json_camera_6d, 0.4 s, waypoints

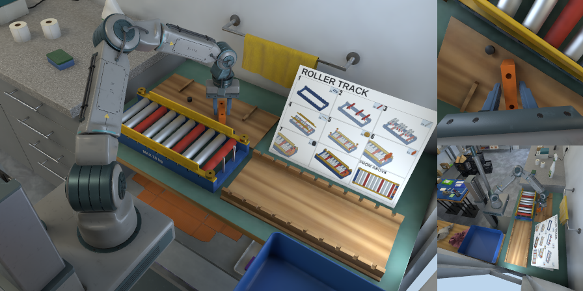R 12 -123 1339, -1 72 70, -100 1 -3, 34. Base. Camera 912, 1 -71 -70
{"arm": {"position": [0.012, -0.123, 1.339], "rotation": [0.032, 0.699, -0.715, -0.999, 0.015, -0.030], "gripper": 0.034}, "base": [0.000, 0.000, 0.000]}

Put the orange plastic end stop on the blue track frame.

{"arm": {"position": [0.012, -0.125, 1.337], "rotation": [0.041, 0.705, -0.709, -0.999, 0.022, -0.035], "gripper": 0.000}, "base": [0.000, 0.000, 0.000]}
